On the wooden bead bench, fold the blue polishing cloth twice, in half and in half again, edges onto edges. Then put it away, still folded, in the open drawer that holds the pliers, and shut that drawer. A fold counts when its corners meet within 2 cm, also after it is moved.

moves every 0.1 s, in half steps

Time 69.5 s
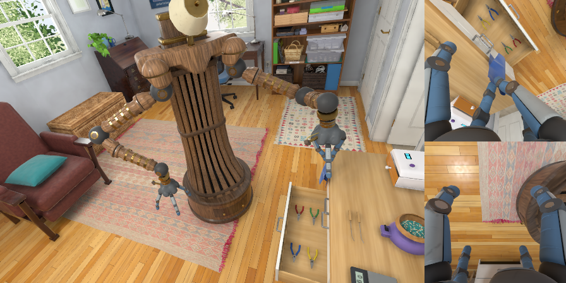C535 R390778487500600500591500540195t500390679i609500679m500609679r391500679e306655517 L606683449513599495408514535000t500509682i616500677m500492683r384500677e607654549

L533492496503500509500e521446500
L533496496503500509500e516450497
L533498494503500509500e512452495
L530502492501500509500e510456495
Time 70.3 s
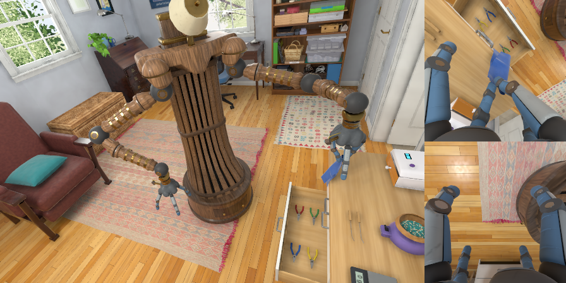C535 R390778487500600500591500540195t500390679i609500679m500609679r391500679e306655517 L619684445500600501407500536000t500509682i616500677m500492683r384500677e613634548

L526512491502500507500e490488478
L523512493502500507500
L523510495
L521512494499500502500
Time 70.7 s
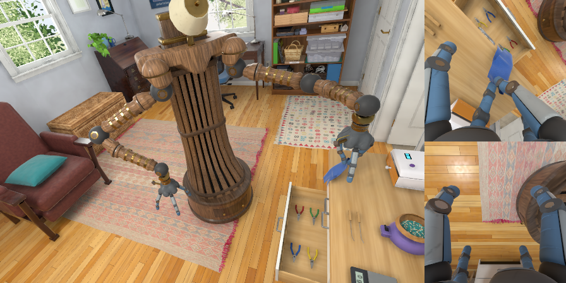C535 R390778487500600500591500540195t500390679i609500679m500609679r391500679e306655517 L625687443495600502407495536000t500509682i616500677m500492683r384500677e611632544

L521512494501500503500
L521512494501500503500
L519512493499500502500
L519512493499500502500
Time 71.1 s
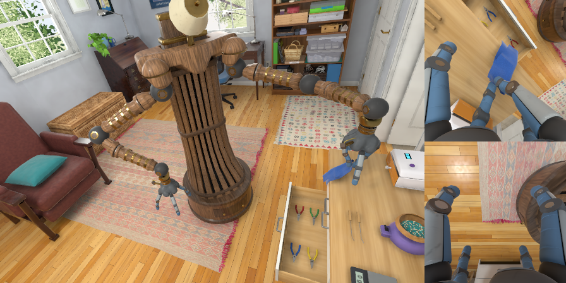C535 R390778487500600500591500540195t500390679i609500679m500609679r391500679e306655517 L630689441492600503407492536000t500509682i616500677m500492683r384500677e609632541

L518510495501500503500
L509506497
hold
L499500502
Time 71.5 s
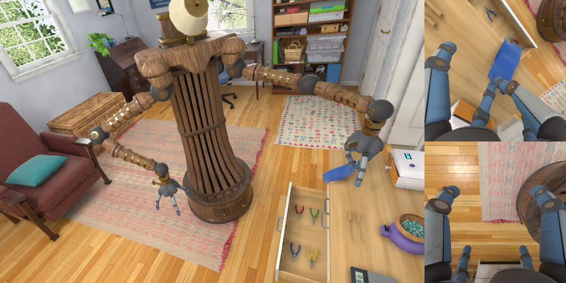C535 R390778487500600500591500540195t500390679i609500679m500609679r391500679e306655517 L632691440491600504407490536000t500509682i616500677m500492683r384500677e607631538

hold
hold
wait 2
L508506502499498497500
L518514503497496495500
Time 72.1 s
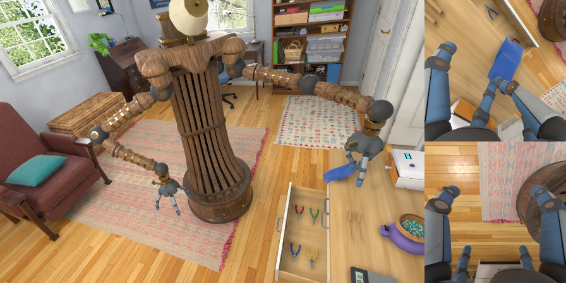C535 R390778487500600500591500540195t500390679i609500679m500609679r391500679e306655517 L633692440493600503407492535000t500509682i616500677m500492683r384500677e608631538

L522516505499494496500
L522516505499494497500
L520516502497494497500
L520516504497494495500
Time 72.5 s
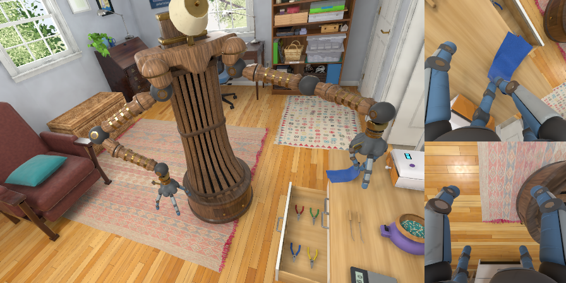C535 R390778487500600500591500540195t500390679i609500679m500609679r391500679e306655517 L638695441495600501405495530000t500509682i616500677m500492683r384500677e608633539

L520516504497496495500
L520516504497496495500
L518516503499494496500
L518518503499494496500
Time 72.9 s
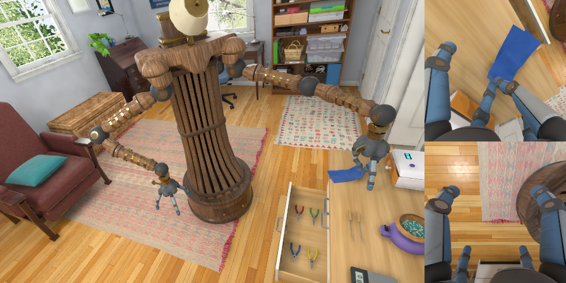C535 R390778487500600500591500540195t500390679i609500679m500609679r391500679e306655517 L643699441498600500404498527000t500509682i616500677m500492683r384500677e608634539

L518518503498494493500
L520516504498494493500
L518516503499494496500
L516516503499494497500e495494490
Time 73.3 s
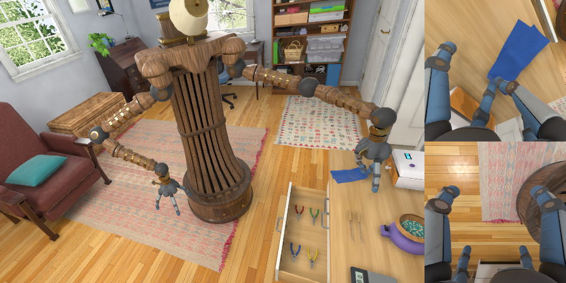C535 R390778487500600500591500540195t500390679i609500679m500609679r391500679e306655517 L648703441502600500402502522000t500509682i616500677m500492683r384500677e607636539

L514514502499494497500
L513510504499494496500
L506506502
hold
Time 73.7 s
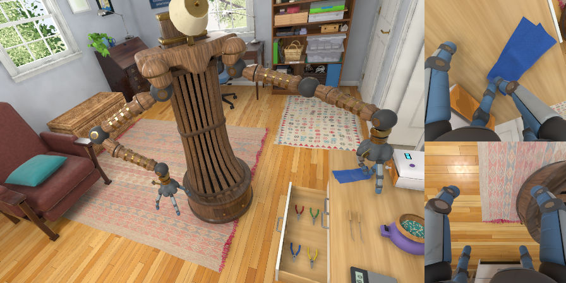C535 R390778487500600500591500540195t500390679i609500679m500609679r391500679e306655517 L650705442504600499402504519000t500509682i616500677m500492683r384500677e607635539

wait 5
L497498501
hold
hold
hold
Lt500483490i503500499m500524487r497500499
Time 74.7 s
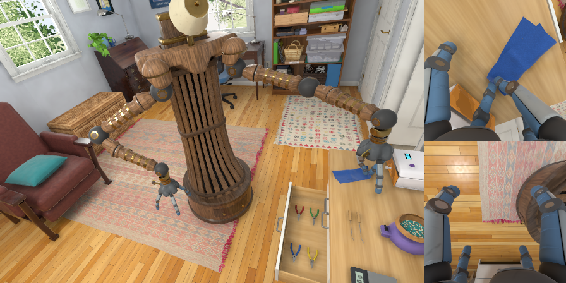C535 R390778487500600500591500540195t500390679i609500679m500609679r391500679e306655517 L650705442504600499402504519000t500509682i616500677m500492683r384500677e607635539

Lt500492493i514500493m500512492r486500493
Lt500502496i524500486m500495498r479500488
Lt500509499i523500485m500488499
Lt500507498i517500487m500490497r484500489
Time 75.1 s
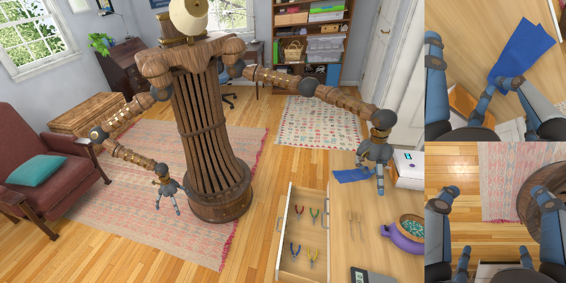C535 R390778487500600500591500540195t500390679i609500679m500609679r391500679e306655517 L650705442504600499402504519009t500515680i640500663m500486681r364500666e607635539

Lt500504499i507500494m500494497r488500491
Li504500496m500499498
Lt500499500m500501500
L499500502
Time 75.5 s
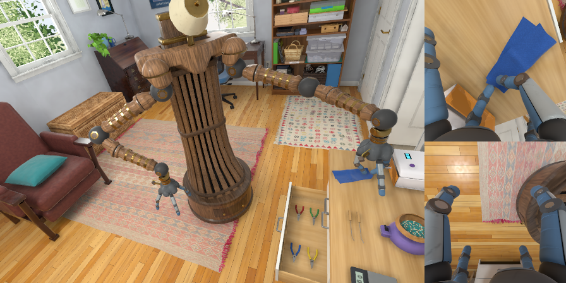C535 R390778487500600500591500540195t500390679i609500679m500609679r391500679e306655517 L650705442504600499402504519013t500516679i645500658m500483679r356500659e607635539

L504500501r498500498
L506500502
L506500502
L506500500
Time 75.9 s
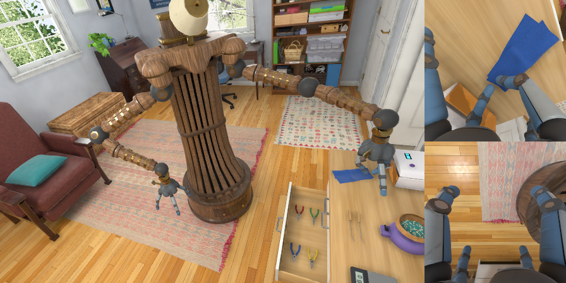C535 R390778487500600500591500540195t500390679i609500679m500609679r391500679e306655517 L652705441503600499402504519012t500516679i646500657m500484679r356500659e607635538

L506500500
L504492501
L504478501
L497472503
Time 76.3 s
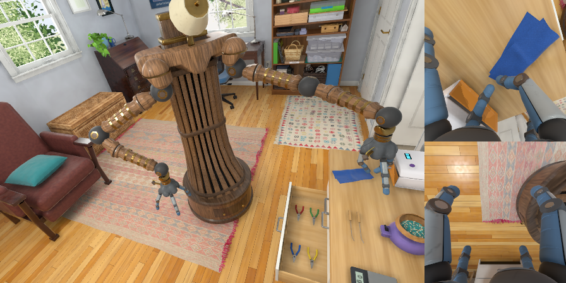C535 R390778487500600500591500540195t500390679i609500679m500609679r391500679e306655517 L653702441504600499402504519012t500516679i646500657m500484679r356500659e606633537

L483474507
L469478513499502502500
L455482517
L446484519501502503500
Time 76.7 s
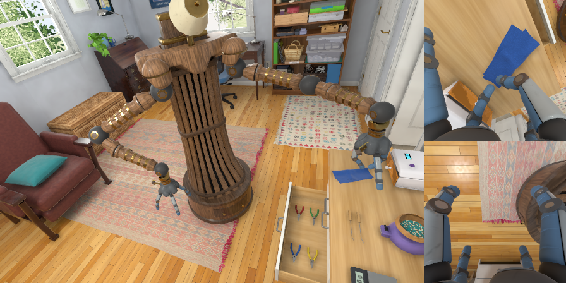C535 R390778487500600500591500540195t500390679i609500679m500609679r391500679e306655517 L646697444503600499402503520012t500516679i646500657m500484679r356500659e610634543

L444484518e512502523
L446482519501502503500
L446482519501502504500
L444484518
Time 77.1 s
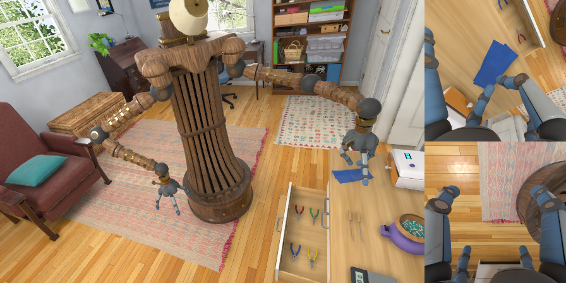C535 R390778487500600500591500540195t500390679i609500679m500609679r391500679e306655517 L634693448502600499402502521012t500516679i646500657m500484679r356500659e614636550

L444484518501502504500
L458488514
L479494508
hold
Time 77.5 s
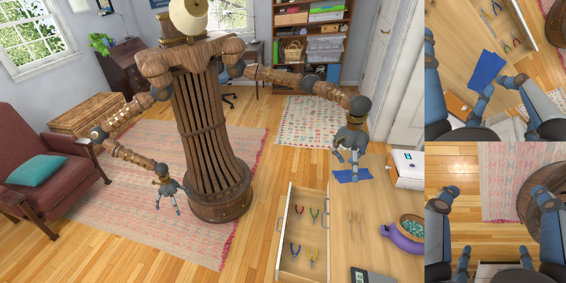C535 R390778487500600500591500540195t500390679i609500679m500609679r391500679e306655517 L626691450501600499402501522012t500516679i646500657m500484679r356500659e615638553

hold
L500500500
hold
L489504496501500503500
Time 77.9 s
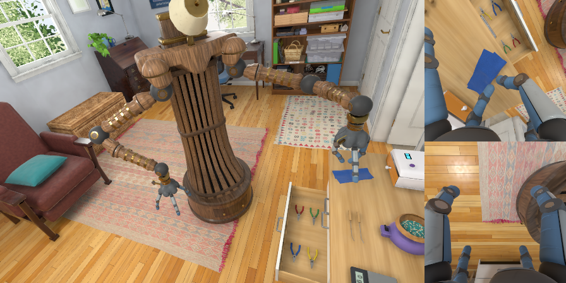C535 R390778487500600500591500540195t500390679i609500679m500609679r391500679e306655517 L626691450500600500402500522012t500516679i646500657m500484679r356500659e615638553

L471514487502500507500e489498476
L458520481503500509500
L454520479503500511500
L454522479503500511500
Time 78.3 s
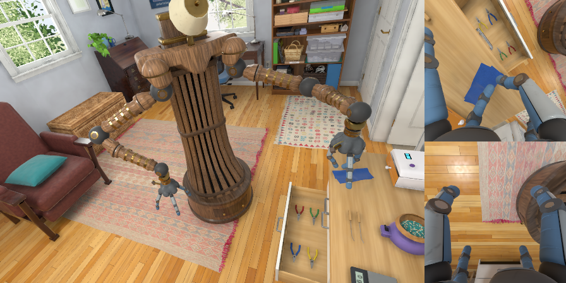C535 R390778487500600500591500540195t500390679i609500679m500609679r391500679e306655517 L617695445492600502403492522012t500516679i646500657m500484679r356500659e612639548

L454522479503502511500
L464522482501500509500
L476522490501500504500
L485524495501500503500
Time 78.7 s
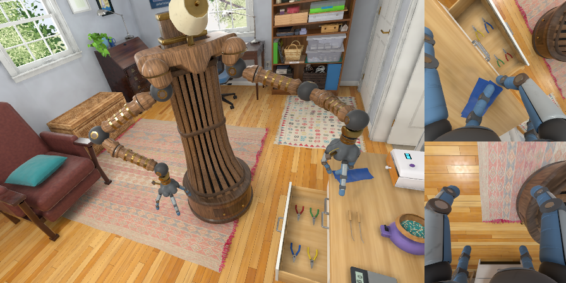C535 R390778487500600500591500540195t500390679i609500679m500609679r391500679e306655517 L610700442487599504403486522012t500516679i646500657m500484679r356500659e608643543

L490526497499500502500
L496522501e499500497
L499510502e500496500
L499500502
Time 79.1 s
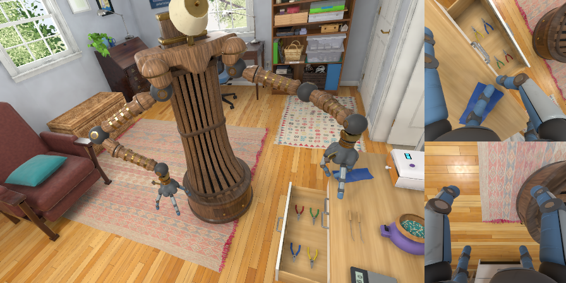C535 R390778487500600500591500540195t500390679i609500679m500609679r391500679e306655517 L610703441486599503404486522012t500516679i646500657m500484679r356500660e608644543

hold
hold
L497508503
L495516503
L497518501
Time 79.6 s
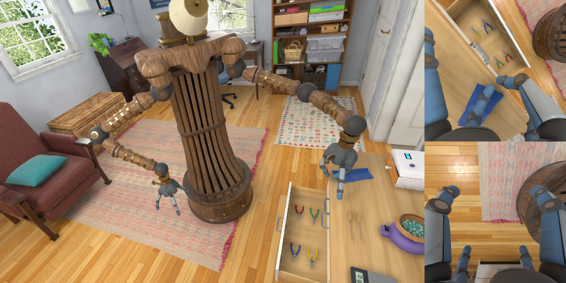C535 R390778487500600500591500540195t500390679i609500679m500609679r391500679e306655517 L609705442486599503404486522012t500516679i646500657m500484679r356500660e607645543

L499516502
L499510502
hold
L497502495
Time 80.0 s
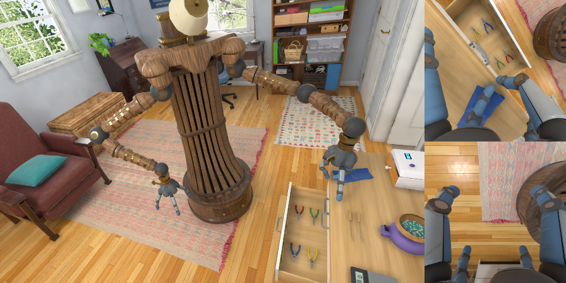C535 R390778487500600500591500540195t500390679i609500679m500609679r391500679e306655517 L609707442486599503404486522011t500516679i646500657m500485678r356500660e607646543

L499502491
L499502489
L500502487m501498501
L498502487m501497501
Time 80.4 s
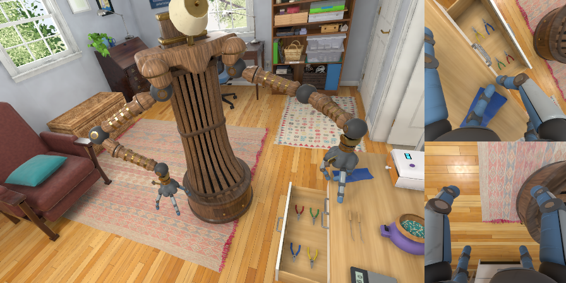C535 R390778487500600500591500540195t500390679i609500679m500609679r391500679e306655517 L609707439486599503404486522010t500516679i646500657m499486678r356500660e605645540

L499500489
L499500496m501496502
hold
hold
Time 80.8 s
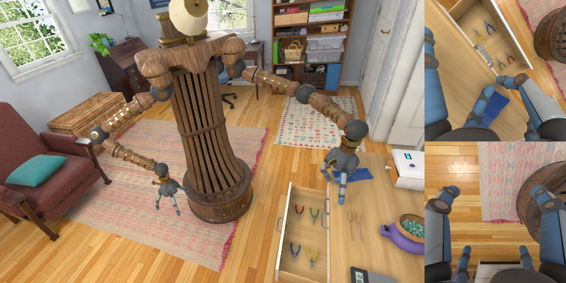C535 R390778487500600500591500540195t500390679i609500679m500609679r391500679e306655517 L609707437486599503404486522011t500516679i646500657m500485678r356500660e604645538

L499492502m501497502
L501486504499500497500
L503486511m500499500
L504492520m500501499
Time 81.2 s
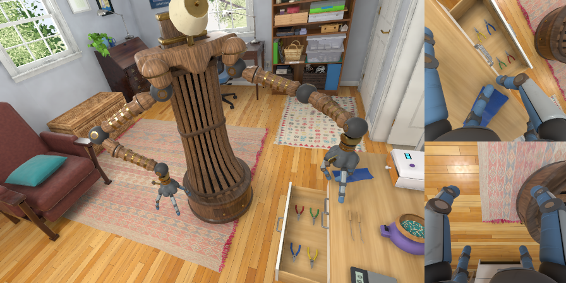C535 R390778487500600500591500540195t500390679i609500679m500609679r391500679e306655517 L609705438487599503403487522014t500516679i646500657m501482680r356500660e606644540

L506498521
L505504518m500501499
L503510511
L501516504
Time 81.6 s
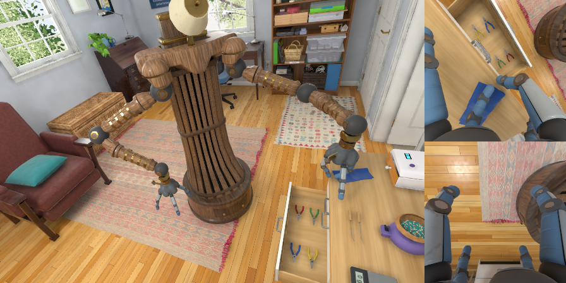C535 R390778487500600500591500540195t500390679i609500679m500609679r391500679e306655517 L611705442487599503403487522012t500516679i646500657m500484678r356500660e607646543

L497518501e497498495
L497516501
Lm500499501
Lm499498502
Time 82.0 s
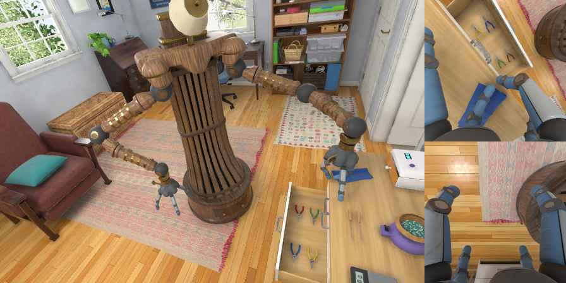C535 R390778487500600500591500540195t500390679i609500679m500609679r391500679e306655517 L611708442487599503403487522009t500516679i646500657m500487677r356500660e607646543

Lm499497503
L497508501m499496503
L497508497m499495504
L496506492m500494504
L497506489m501493504
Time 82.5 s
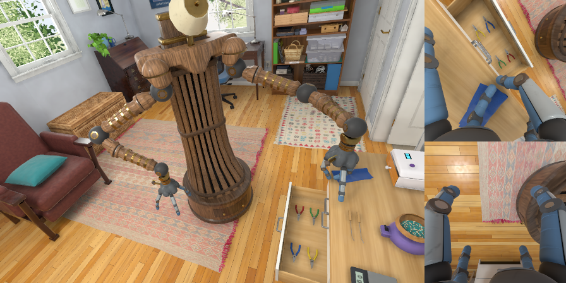C535 R390778487500600500591500540195t500390679i609500679m500609679r391500679e306655517 L611708441487599503403487522008t500516679i646500657m497488677r356500660e607646542

L498508487m503492504
L500508487m503490505
L499506489m504489506
L498506493m505488506
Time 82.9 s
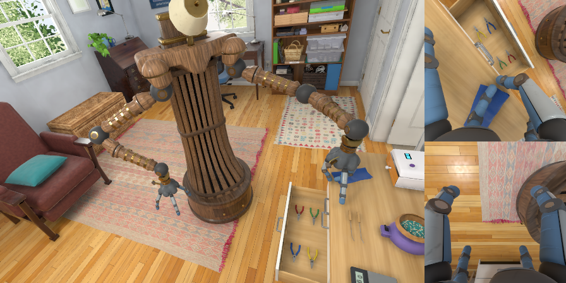C535 R390778487500600500591500540195t500390679i609500679m500609679r391500679e306655517 L611708438487599503403487522007t500516679i646500657m497489677r356500660e605645539

Lm505487506
Lm505487506
Lm505486506
L499506502t500503500m505483506
L499494502t500508500m505476506
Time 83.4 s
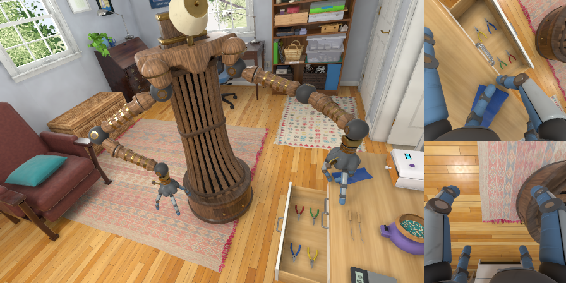C535 R390778487500600500591500540195t500390679i609500679m500609679r391500679e306655517 L610707437487599503403487522010t500516679i646500657m500486677r356500659e605644538

L502482501t500513500m504468505
L503478503500508500500t500516500m502466502
L503480505499516502500t500517500m499474498
L503486503499524502500m497497497
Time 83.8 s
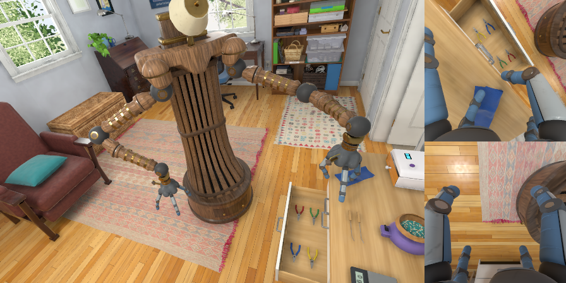C535 R390778487500600500591500540195t500390679i609500679m500609679r391500679e306655517 L611703437487599504405486528065t500535679i646500657m504450681r356500659e605642538

L503492503500532500500m497508498
L503496503501534498500m498511499
L503496503500534500500e494482486
L505496504500534500500
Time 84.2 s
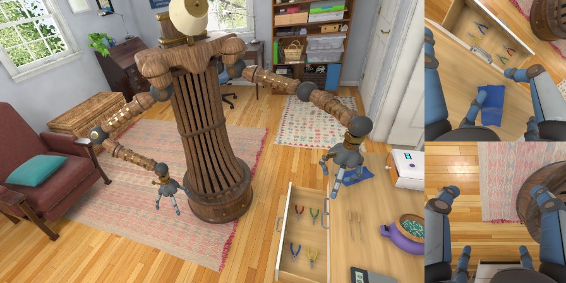C535 R390778487500600500591500540195t500390679i609500679m500609679r391500679e306655517 L612702438488599507415486552063t500540679i646500657m501458679r356500659e605640536

L505496506500534500500
L505498506500534500500
L505496504500532500500
L505496504500532500500
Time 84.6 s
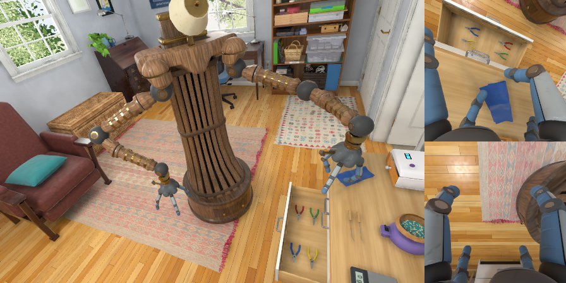C535 R390778487500600500591500540195t500390679i609500679m500609679r391500679e306655517 L614701439490599510432486572062t500540679i646500657m501459679r356500659e604638535

L505496504501534498500e495480488
L505496504501534498500
L503496503500534500500
L503498505500534500500
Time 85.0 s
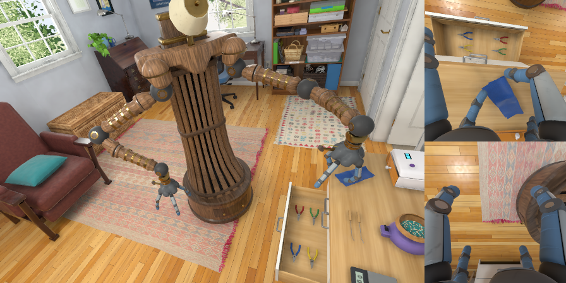C535 R390778487500600500591500540195t500390679i609500679m500609679r391500679e306655517 L615700439493599512454486588062t500540679i646500657m501459679r356500659e604635534

L505496506500532500500
L505496504500532500500
L505496504500534500500
L505496506500534500500
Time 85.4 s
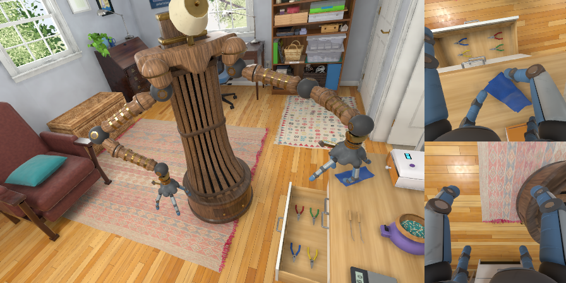C535 R390778487500600500591500540195t500390679i609500679m500609679r391500679e306655517 L616699440496599513478486597062t500540679i646500657m501459679r356500659e604634534

L503496505500532500500e499486491
L501498503500518500500
hold
hold
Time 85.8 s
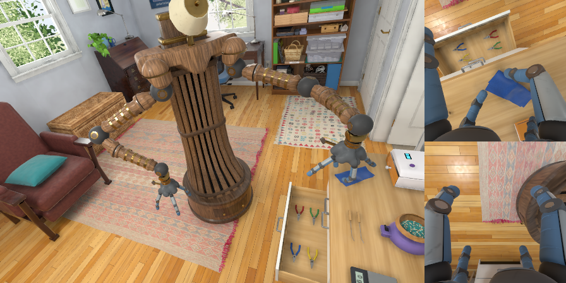C535 R390778487500600500591500540195t500390679i609500679m500609679r391500679e306655517 L617699440498599514493486599062t500540679i646500657m501459679r356500659e605632534

hold
L508510500499490497500
L515520500499482497500
L515524498498480499500
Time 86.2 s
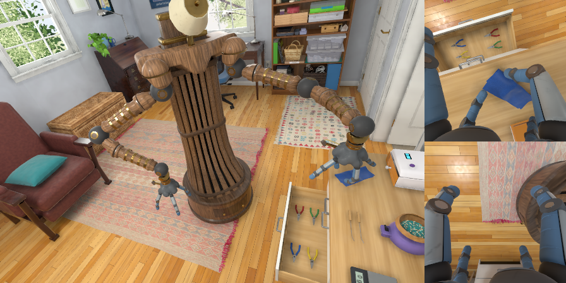C535 R390778487500600500591500540195t500390679i609500679m500609679r391500679e306655517 L619701440498599513484487598062t500540679i646500657m501459679r356500659e604633534

L513522500498482499500
L506520502
L502516501
L499516502
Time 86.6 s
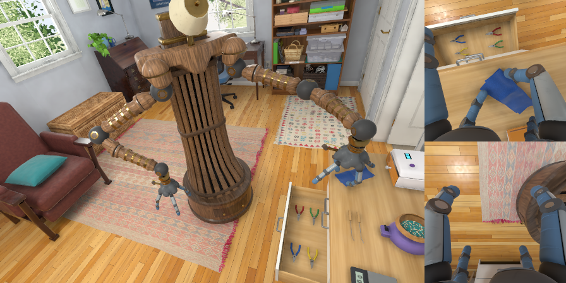C535 R390778487500600500591500540195t500390679i609500679m500609679r391500679e306655517 L621705439497599513478487597062t500540679i646500657m501459679r356500659e603636533

L499516502
L499510502
hold
Lm499498501
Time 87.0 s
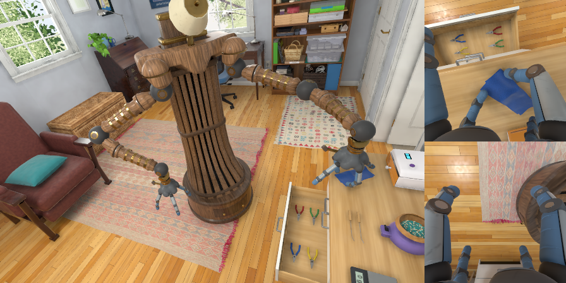C535 R390778487500600500591500540195t500390679i609500679m500609679r391500679e306655517 L621706439498599512478488597060t500540679i646500657m501461678r356500659e603637534

L499506504502498501500
Lm499497501
hold
Lt500498500m499500501r498500498
L499506502t500492500m499506501
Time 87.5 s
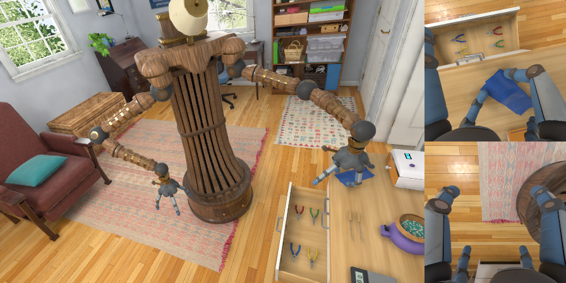C535 R390778487500600500591500540195t500390679i609500679m500609679r391500679e306655517 L621706439497599512477488597059t500540679i646500657m501461678r356500660e603637533

L500506500t500488500m499510501
L499506497t500488500m500510501
L499506497t500498499m500501500
L501504498t500493497i495500504m500508497r500500499
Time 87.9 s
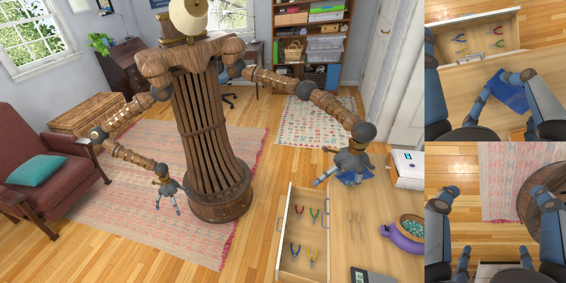C535 R390778487500600500591500540195t500390679i609500679m500609679r391500679e306655517 L621707438497599512477488597036t500529678i646500657m500473677r357500660e602636532

L501504498t500489495i493500506m500514494r504500503
L501502496t500488495i492500506m500515494r507500506
L499500496i492500506r506500505
L499500496t500496499i492500506r505500503
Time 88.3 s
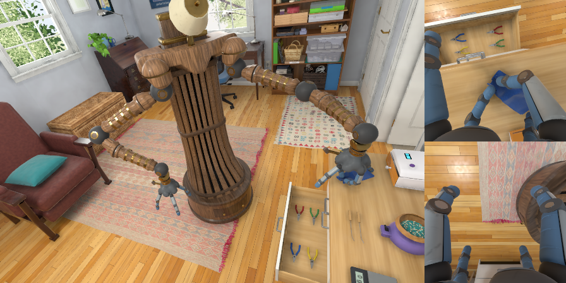C535 R390778487500600500591500540195t500390679i609500679m500609679r391500679e306655517 L621707436497599513477487597009t500516673i636500665m500487671r366500668e601636530

L501500498t500499500i492500505m500501500r504500503
L501500498t500500501i492500505m500499501r502500501
Lt500502502i492500505m500496503r499500500
Lt500503503i492500505m500495504
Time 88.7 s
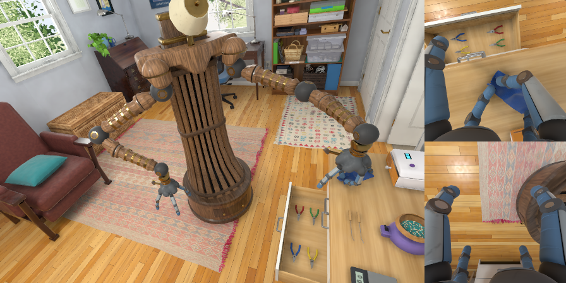C535 R390778487500600500591500540195t500390679i609500679m500609679r391500679e306655517 L622708436497599513477487597011t500517675i627500671m500486673r370500670e600636529

Lt500504503i493500504m500494504
Li497500502m500495503r498500498
Li503500498m500496502r494500496
Lt500501501i508500496m500497502r492500494
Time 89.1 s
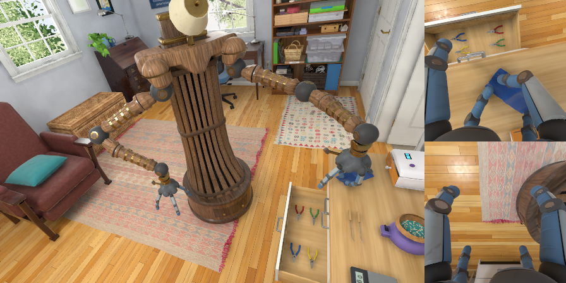C535 R390778487500600500591500540195t500390679i609500679m500609679r391500679e306655517 L622707436497599513477487597019t500520677i624500673m500481676r370500670e600636529

L499500502t500502501i511500494m500497502r490500492
L499494502i510500493m500497502r491500493
L499488502i508500494r491500493
L499480502i507500495m500498501r491500493
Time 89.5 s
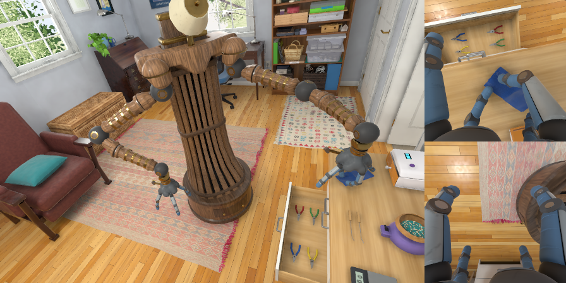C535 R390778487500600500591500540195t500390679i609500679m500609679r391500679e306655517 L622706436497599513477487597024t500522678i636500665m500478678r363500665e600635529

L499472502t500504501i510500492m500496501r489500491
L499466502i508500493r492500493e499474496
L499478502
Lr498500498
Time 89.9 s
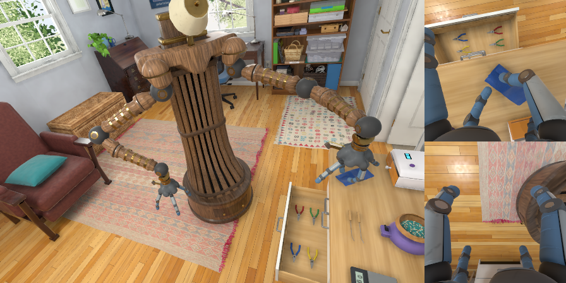C535 R390778487500600500591500540195t500390679i609500679m500609679r391500679e306655517 L622700436497599513477487597031t500525679i645500658m500475679r355500658e601631529

hold
L499500504498500499500t500496500m500504500
L498500508492498498500t500495500m500505500
L496502511489496496500t500495500m500505500
